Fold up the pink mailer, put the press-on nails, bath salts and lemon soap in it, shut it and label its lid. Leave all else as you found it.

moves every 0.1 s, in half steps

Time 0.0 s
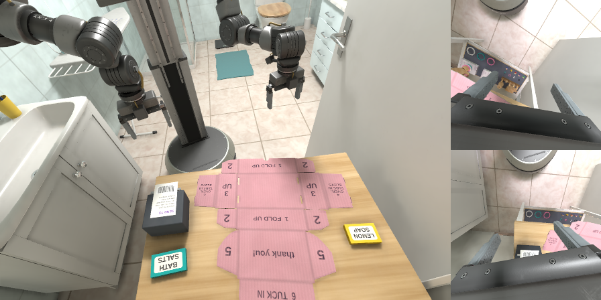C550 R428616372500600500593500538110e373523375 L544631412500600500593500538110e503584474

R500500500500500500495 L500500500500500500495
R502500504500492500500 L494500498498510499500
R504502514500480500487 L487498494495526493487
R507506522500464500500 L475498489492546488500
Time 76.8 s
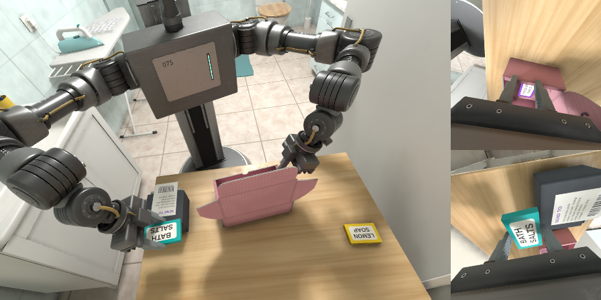C550 R446635296537593505483501599057e367569320 L531643337463592492521500402036e587579396

R516502636e468510509
R516502639503498500500e479506506
R518502638503498500500e496498502
R522502636e514492496
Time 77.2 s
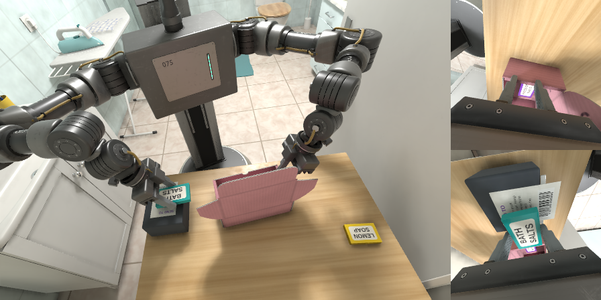C550 R449635324537593505482501598057e362569321 L531643337463592492521500402036e587579396

R545502619503498500500e553492485
R574502594503496500500e592488477
R607502548e620490475
R628504503e629498480
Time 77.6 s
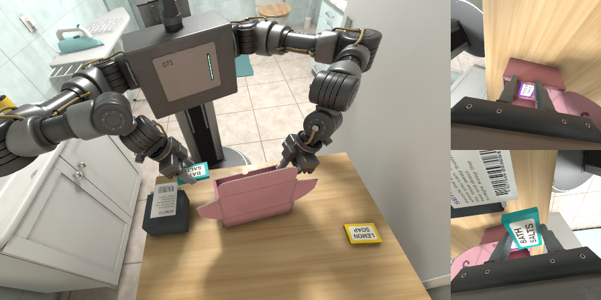C550 R464636340536593507481500598057e378567317 L531643337463592492521500402036e587579396

R635504470e627502489
R636504457e622502498
R634504453498498499500e617498506
R632506453
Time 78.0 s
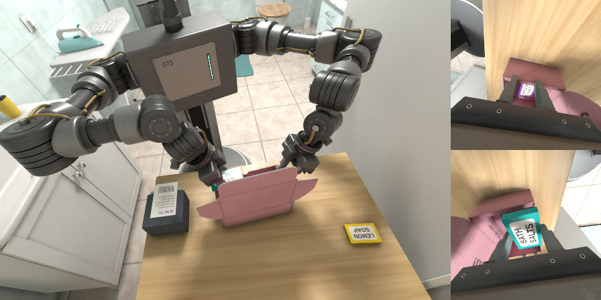C550 R491636332536593508479500598057e404567316 L531643337463592492521500402036e587579396

R612524460
R586548469
R548572481
R518578489
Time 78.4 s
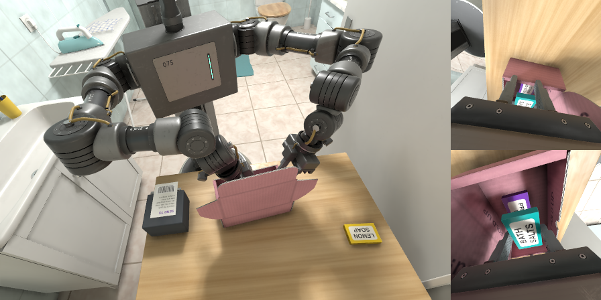C550 R506646327536593508479500598057e420572319 L531643337462592492521500402036e587579396

R502570494
R500550494
R500528497
R501516498500500500515
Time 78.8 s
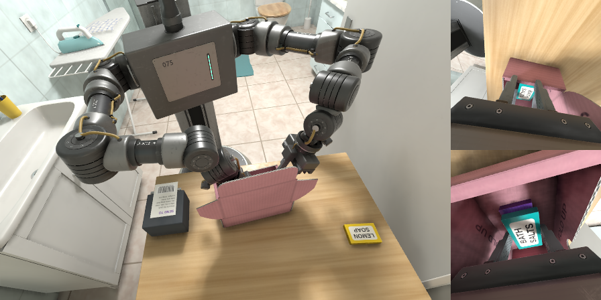C550 R506655327537593507480500598057e421580318 L531643337462592492521500402036e587579396

hold
hold
hold
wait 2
R501474498 L504488501e500474503
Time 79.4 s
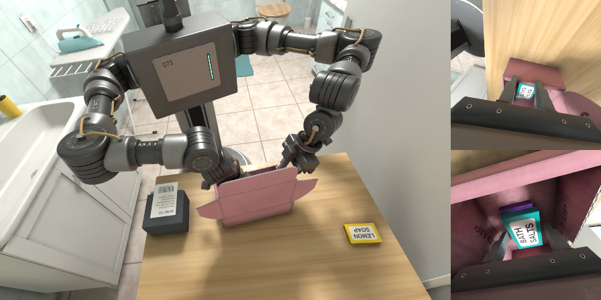C550 R506655327536593507480500598072e421580318 L531643337463592492521500402036e587579396

R500442500 L510464504500506494508e499440507
R497414500 L536454508494522489500e503420518
R487408502500500500489 L566466518486538482517e511426533
R459430504 L598482525482554479500e517436544
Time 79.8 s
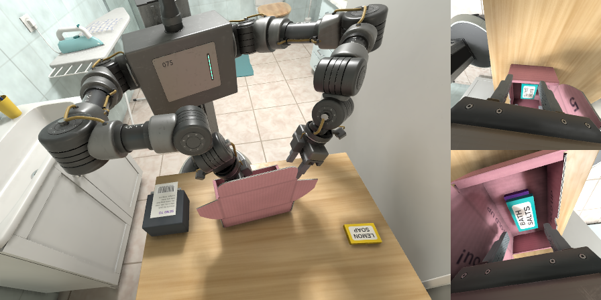C550 R505641327537593507480500598072e419571319 L538637339468594493507495400054e588566399

R428462506500500500476 L615496524480564474510e519444548
R397490505 L614504509478570470500
R387500505501500498486e391496487 L599508491477570469510
R401512501e406506492 L580512464478570470500
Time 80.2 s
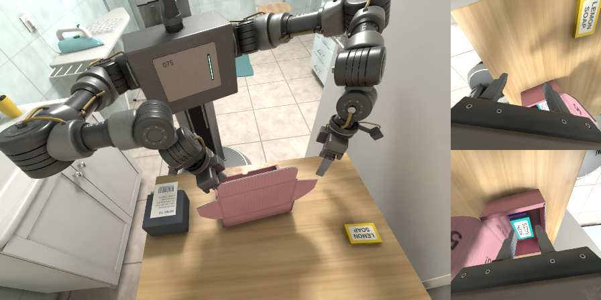C550 R485636328537592507480501598039e401568316 L562637340484598489454482413074e590557406

R429518493502498501497 L567520439477568472509
R464532490 L553526416478566473500
R488540487 L540530402478562473509
R499538492 L531528397480560474500
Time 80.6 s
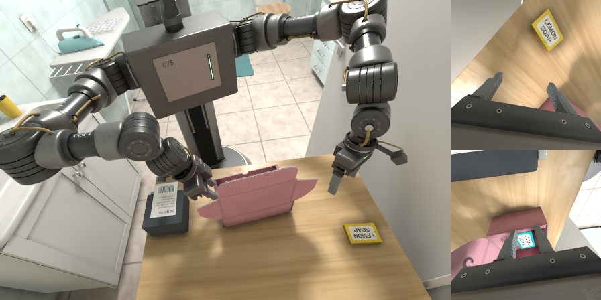C550 R478643326537593508479500598036e392571315 L572642324494598479418484445092e585558399

R501530496 L529528397480560474508
R500518500 L527528396480560474500
L526528398479558476506
L524528406482552479500
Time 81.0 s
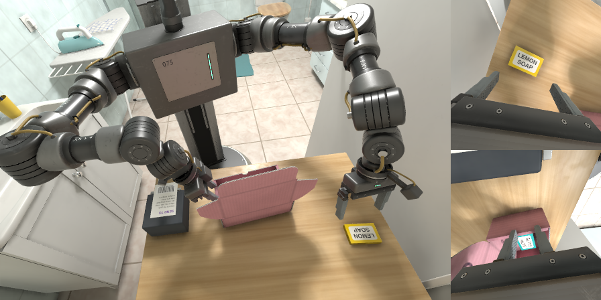C550 R478644326538592508479500598036e392573315 L577646306499595469403493479106e576563388

L519522424483542483500e472542465
L510514453491526489500e485532481
L503508479495510496500
hold
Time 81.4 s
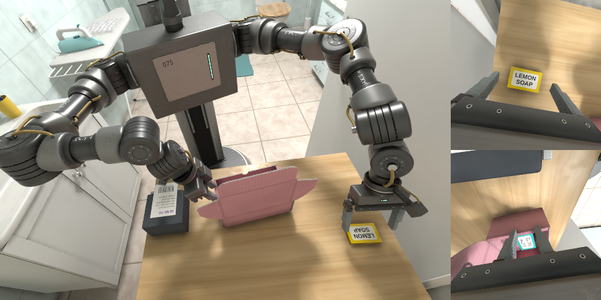C550 R478643326538592508479500598036e392573315 L580649296500593463400500500106e572569383

hold
hold
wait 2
L500506497
hold
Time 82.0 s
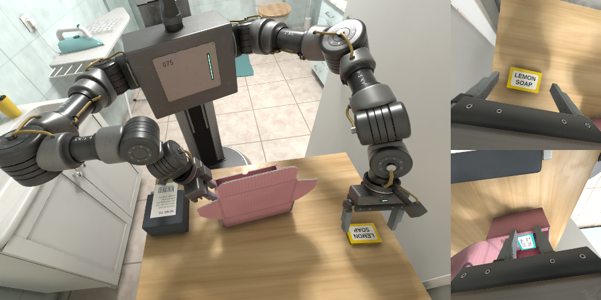C550 R478643326538592508479500598036e392573315 L580650296500593462400500499106e572569383

hold
hold
L503526497
L503550497
L501560498
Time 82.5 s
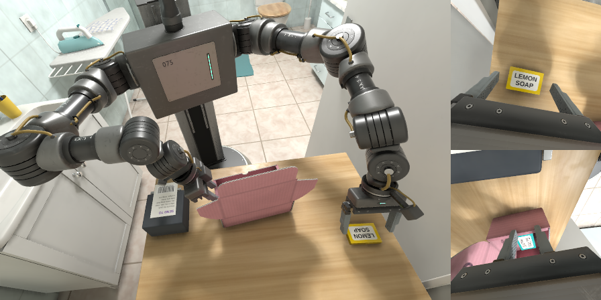C550 R478644326538592508479500598036e392574315 L580654296500593462400500499106e572572382

L503544497
L501524498
hold
L500502497
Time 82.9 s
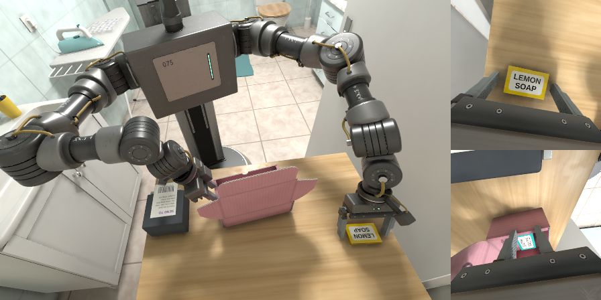C550 R478643326538592508479500598036e392573315 L580660296500593462400500499106e572576381

L500502497500498500470
hold
hold
L501502498
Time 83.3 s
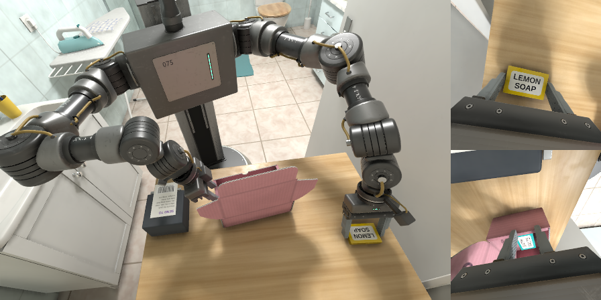C550 R478643326538592508479500598036e392573315 L580660296501593462400500498080e572576381

hold
hold
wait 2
L499472502
L496444510
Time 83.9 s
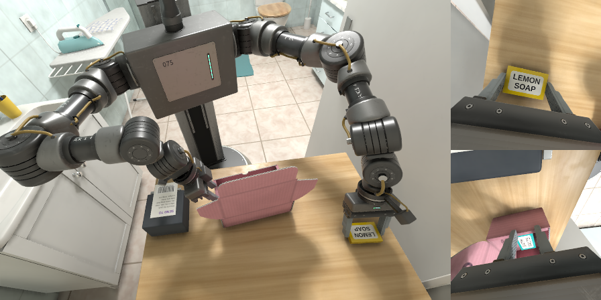C550 R478643326538592508479500598036e392573315 L580656296501592462400500498080e572575382

L489428543500498500500
L477440581502496501500
L469450611502494501500
L463462624502494501500e567448596
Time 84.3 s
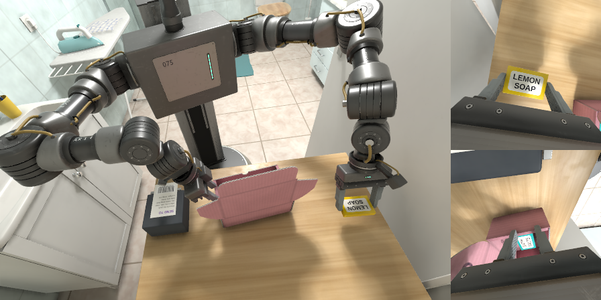C550 R478643326538592508479500598036e392573315 L575645313502592462400500495080e583563395

L459468632502494501500e557456593
L453470626503494500500e544460584
L433472606502494501500e522466554
L406476583503492500500
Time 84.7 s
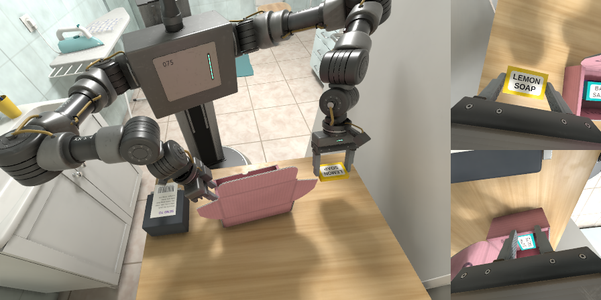C550 R478643326538592508479500598036e392573315 L564638337504592462400500491080e593555411

L382486538503492500500
L369494495503492500500
L363502468502494501500
L365502459502494501500e397478402
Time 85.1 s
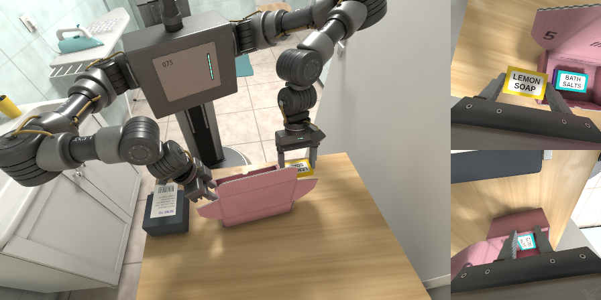C550 R478643326538592508479500598036e392573315 L538637336506593463401500486080e581549399

L364502458502494501500e388480407
L367502458500494500500e381486414
L375510460500494500500e390502425
L394524466499494502500e402514438
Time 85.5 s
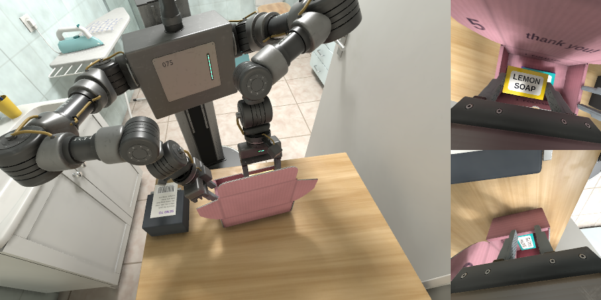C550 R478643326538592508479500598036e392573315 L515637330507593463402501482080e558547382

L432550478
L472568489
L495566496
L501548498
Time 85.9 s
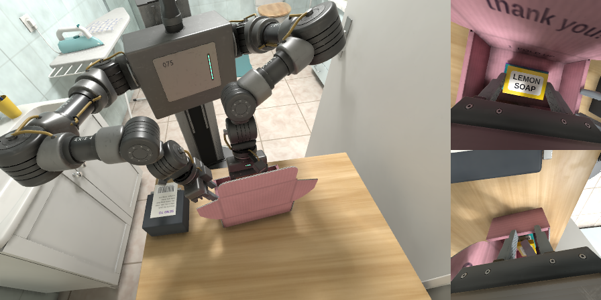C550 R478643326538592508479500598036e392574315 L506649327507593463402500480080e550555374

L501528498
L500514497501500498515
L501506498
L501504498500500500500
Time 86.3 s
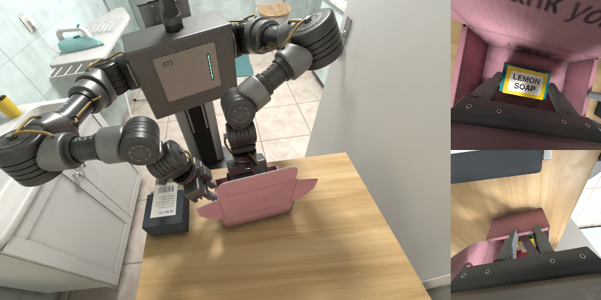C550 R478643326538592508479500598036e392574315 L506652327508593463402500480095e549558373

hold
L501502498
hold
hold
hold
hold
L501500498
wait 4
L501498498
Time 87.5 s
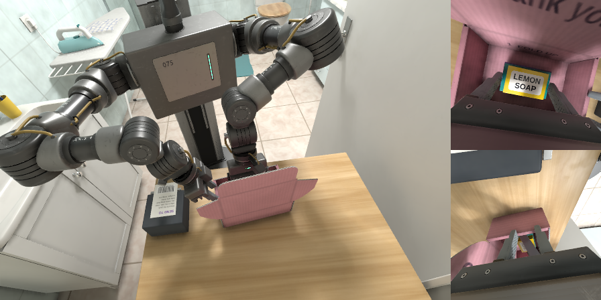C550 R478643326538592508479500598036e392574315 L506652327507593463402500480095e550558373

Re507502498 L501494498e498490499
L500490497e500486500
R500520500e507500498 L500488497e498484499
Re507502498 L501486498e500484500
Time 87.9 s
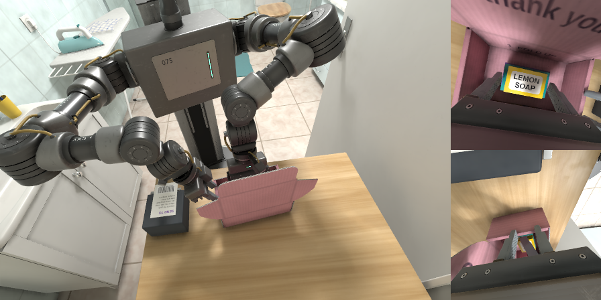C550 R478643326538592508479500598036e392573315 L506650327507593463402500480095e549555373

Re507500498 L501480498e500478500
Re507500498 L501478498e500476500
Re507500498 L500476497e500474500
Re507498498 L500472497e500470500
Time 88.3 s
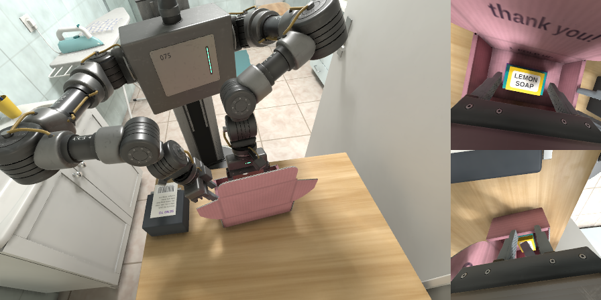C550 R478643326538592508479500598036e392571314 L506646327507593463402500480095e549551373

Re507498498 L501468498e500466500
Re508496499 L501466498e500462500
Re508496499 L503464497e500460500
Re508496499 L501462496e500460500
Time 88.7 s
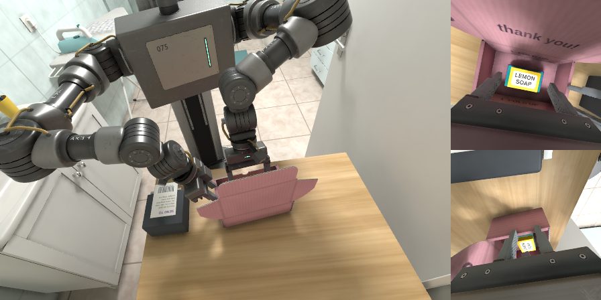C550 R478643326538592508479500598036e392569314 L506638327507593463402500480095e549543373

Re508496499 L503460497e500460500
Re508496499 L501458498e500458500
Re509496502 L501456498e500456500
Re509494502 L500454497e500452500
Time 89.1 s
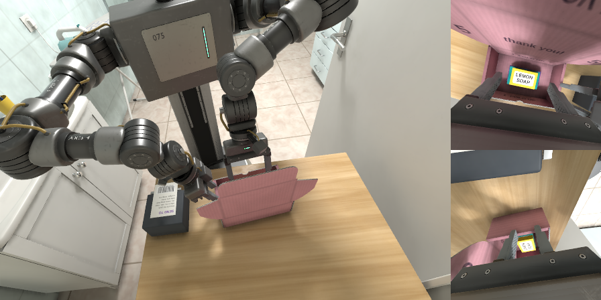C550 R478643326538592508479500598036e393566314 L506629327508593463402500480095e549535373

Re509492502 L501454496e500452500
Re509492502 L503452497e500452500
Re509494505 L503452497e500452500
Re509494505 L501452498e500450500
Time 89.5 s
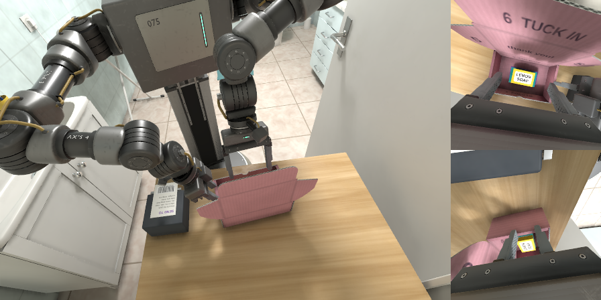C550 R478643326538592508479500598036e394563315 L506619327508593463402500480095e550525373

Re509492505 L500452497e499450502
Re509494505 L500454497e499454502
Re509496505 L501458496e500458500
Re509494508 L503460497e500458500
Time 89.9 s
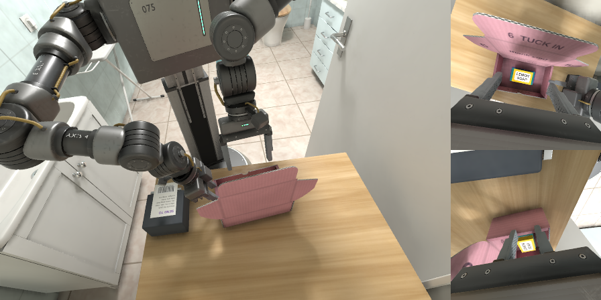C550 R478643326538592508479500598036e394560315 L506609327508593463402500480095e549515373

Re509492508 L503460497e500456500
Re511492509 L503458497e500454500
Re511492509 L501458496e500456500
Re511492509 L501458496e500458500
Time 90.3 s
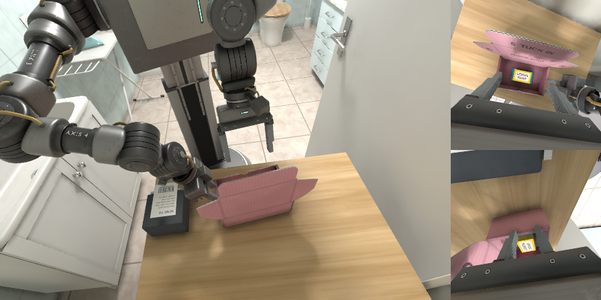C550 R478643326538592508479500598036e395557317 L506600327508593463402500480095e549506373

Re511494509 L503462497e500460500
Re512494511 L503462497e500458500
Re512492511 L503466497e498462499
Re512492511 L501468496e500464497
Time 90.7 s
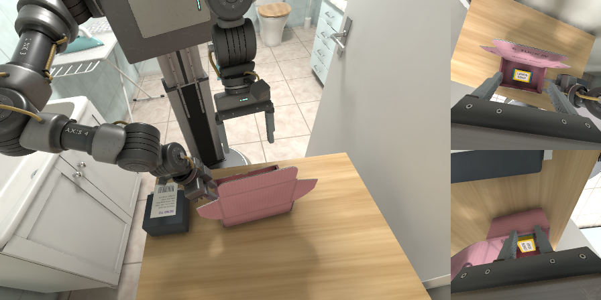C550 R478643326538592508479500598036e396553318 L506592327508593463402500480095e549498373

R499518502500502503500e512494511 L503472497e500468497
Re512496511 L503474497e498470499
Re511498509 L501478498e500474500
Re511502509 L500482497e500480500
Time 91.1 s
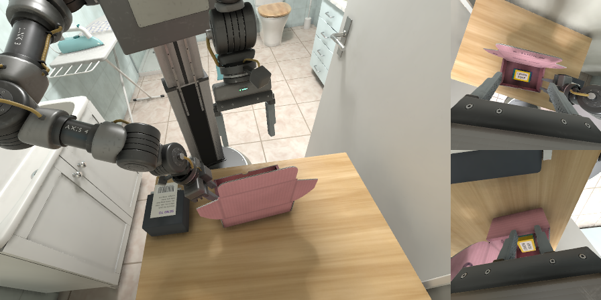C550 R478643326538592508479500598036e397551319 L506587327508593463402500480095e549492373

L501482496e500482500
L503486497e500486500
L503490497e500490500
L501494498e500492500
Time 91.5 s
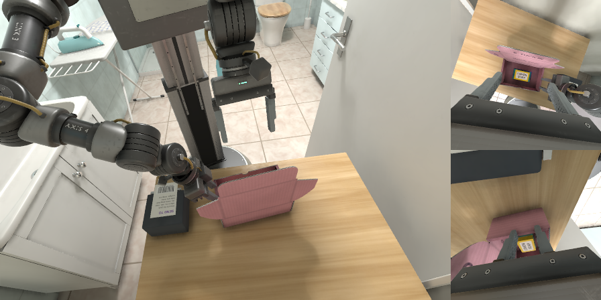C550 R478644326538592508479500598036e398550320 L506584327508593463402500480095e549489373

hold
hold
hold
L508504491505484507494
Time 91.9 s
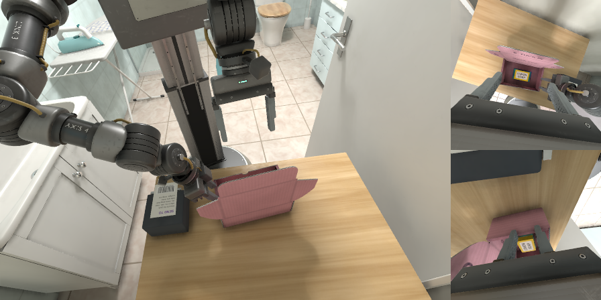C550 R478644326538592508479500598036e398550320 L506583327508593463402500480095e549489373

L513508485511468515484
L518512476516448524500
L521512473519436530489
L525514471521430531500
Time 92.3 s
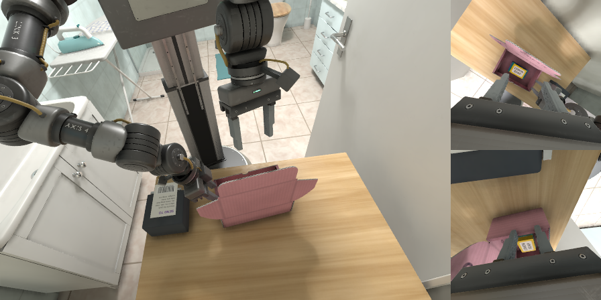C550 R478644326538592508479500598036e398550320 L509585323503597476417489445069e552493373

L525514471522430533490
L524516473522430533500
L522514472522430533491
L524514473521430531500
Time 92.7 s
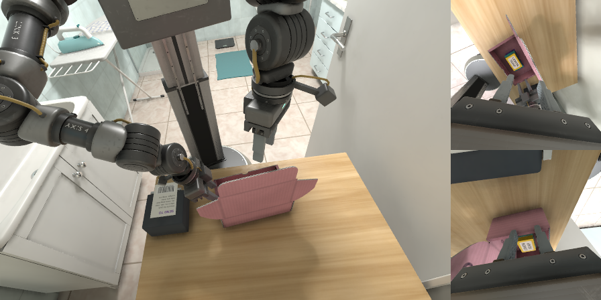C550 R478643326538592508479500598036e398550320 L514588318489599489457486411049e556501372

L524514470521430531490
L524516473521430531500
L524514473521434531495
L520512477517444526500e516532503
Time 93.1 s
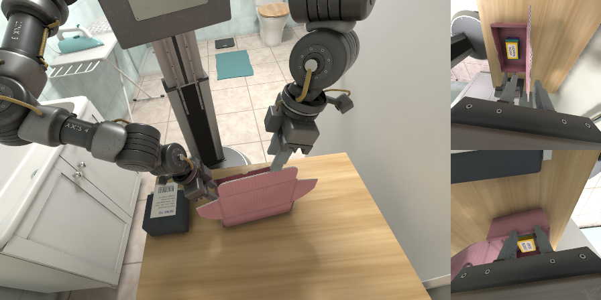C550 R478643326538592508479500598036e398550320 L518590313473596494500494400034e559510373

L514510481513458519500e509522502
L508506488506476511500e507510504
hold
hold
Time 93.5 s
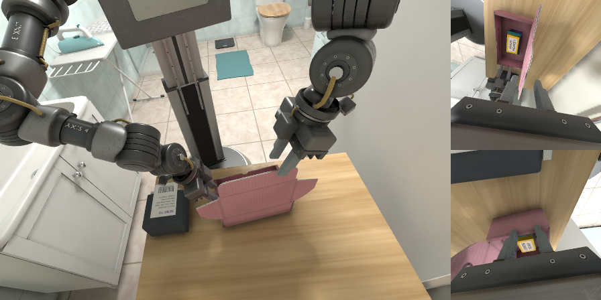C550 R478644326538592508479500598036e398550320 L520591311466594493521501402034e560513374

hold
L501530496500502500492
L501558493503502500479
L501568496
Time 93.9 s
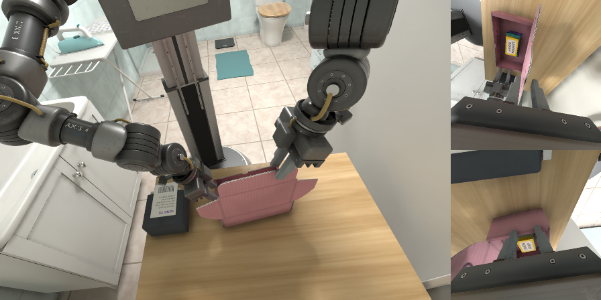C550 R478643326538592508479500598036e398550320 L520596311466594494520501402022e559516373

L500552494502500501478
L503532497500500500500
hold
R500518500
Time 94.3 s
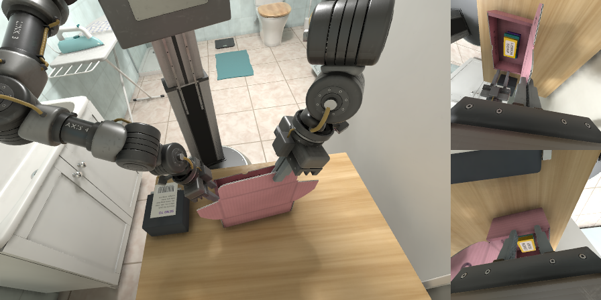C550 R478643326538592507480501598036e398550320 L520602310465594494520501402002e557520372

L503516500498500499500
L504518498478500494500
L504520495455500490500
L505524491435502486500
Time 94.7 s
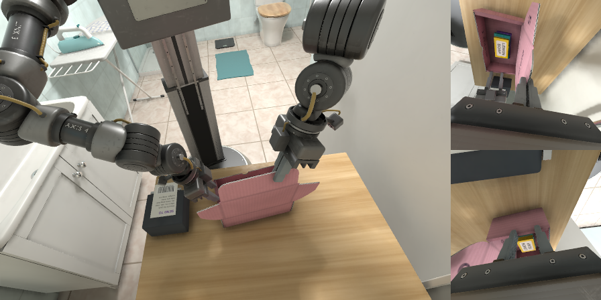C550 R478643326538592508479500598036e398550320 L520602310470592475519480404002e566521377

L506528484427502486500
L504534477424502487500e567574569
L504540471424502487500e548590566
L502544470428502488500e528612565
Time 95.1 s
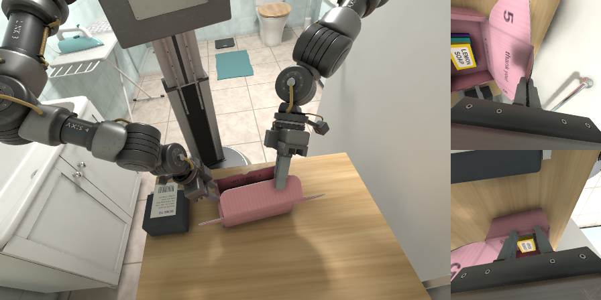C550 R478643326538592508480500598035e398549321 L521606305479568430514431429002e580534391

L504546469430502489500e506640566
L505550467433500489500e476652561
L508554467432500486500e446646543
R497518500 L505530488461498490500
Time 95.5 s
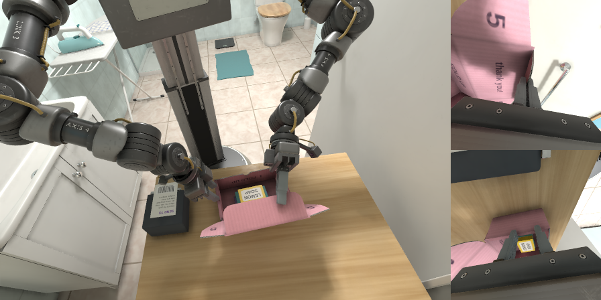C550 R479644326538592507480501598035e398550320 L522615299482530406507405468002e577562402

L498494520497496497500
L493468547527496505500
L487464563536498508500
L487470566536500508500
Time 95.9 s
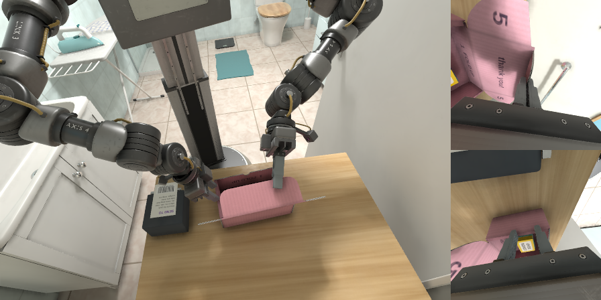C550 R479644326538592507480501598035e398550320 L520609308483542411509410456002e582559405

L487482560533500508540e534444503
L493492542524500505540
L497500519511502502540
L500500503504502501527
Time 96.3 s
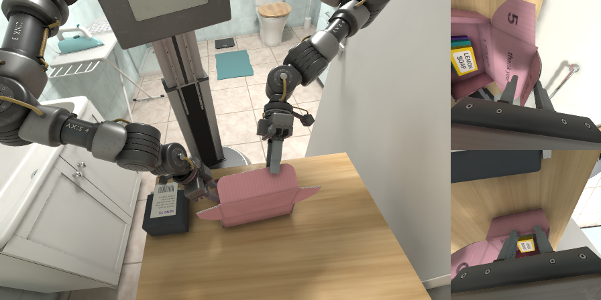C550 R479644326538592507480501598035e398550320 L519607317482555418512419443034e587551406

hold
hold
L500500497
R496508502502500504500 L496490510
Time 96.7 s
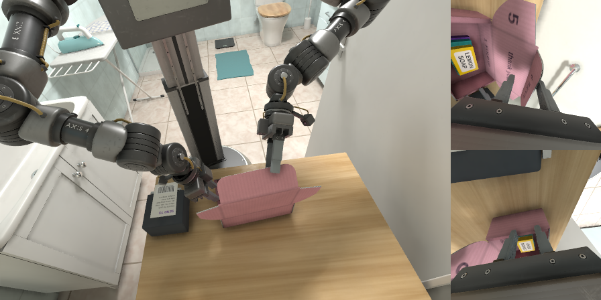C550 R479644326538592507480501598035e398550320 L518607317481555419511419442046e587550406

R492494503502500507500 L494476532
R485470502 L492466546
R476444497499498504491 L489460552
R441434491497494503500 L491450537
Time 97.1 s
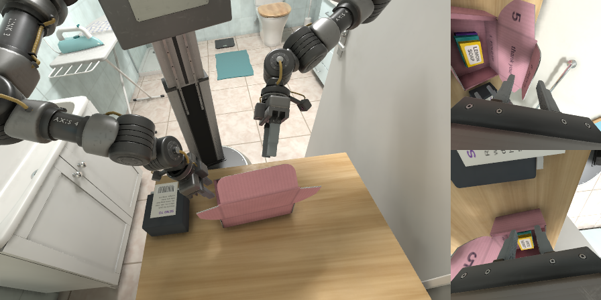C550 R476638326535593508480500598036e396546319 L517601324481555419512419442046e590548409

R401436482496488505482e414438486 L494436519500500500494
R380442470495484506500e403434492 L508428497508502499500e514406469
R385446461493482508492e412436497 L530426484523506498480e509370463
R428454445492482509500 L565446474544510496500e508358467
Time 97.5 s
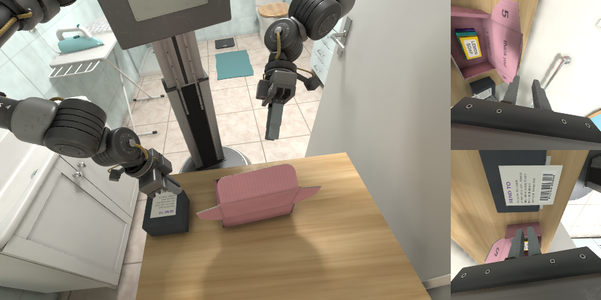C550 R452625319530595507469503595009e378533317 L520585325479562425509425435026e593532405

R484468430492482509500 L599478472565512496485e498376472
R535482424493484508500 L616498471575514496500e479396466
R560494428495488506491 L619504471576514498487e454406441
R560500441496490505500 L602506472568514498500e431422424
